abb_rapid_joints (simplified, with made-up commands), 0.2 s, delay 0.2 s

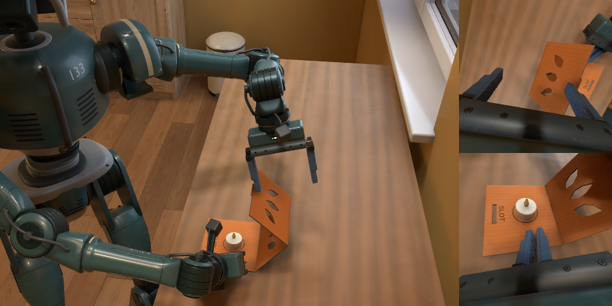R joints 57 -17 -59 34 -88 74 -110, 439 217 859, -38 69 -61, 67 66 33, 6. L joints 51 67 -35 116 -109 97 -1, 457 340 1038, 35 1 -94, -60 -77 -23, 108. Torso joints 415. Base. Camera 1033 -212 1717, -65 46 -61, 59 81 -1
T_ROB_R: MoveAbsJ [56.6,-16.7,-58.7,33.7,-87.9,73.7,-110.5], v10, fine, tool0;
T_ROB_R: g_MoveTo 6.4;
T_ROB_L: MoveAbsJ [51.0,66.6,-35.2,116.4,-109.3,96.9,-1.4], v10, fine, tool0;
T_ROB_L: g_MoveTo 107.5;
Set_torso [415.2];
Set_base [0.0,0.0,0.0];

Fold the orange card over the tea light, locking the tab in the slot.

T_ROB_R: MoveAbsJ [56.4,-17.2,-59.1,32.3,-88.5,73.3,-111.0], v40, fine, tool0;
T_ROB_R: g_MoveTo 8.6;
T_ROB_L: MoveAbsJ [44.0,66.9,-37.5,127.9,-111.1,93.7,8.2], v300, fine, tool0;
T_ROB_L: g_MoveTo 107.8;
Set_base [-0.2,0.1,0.0];
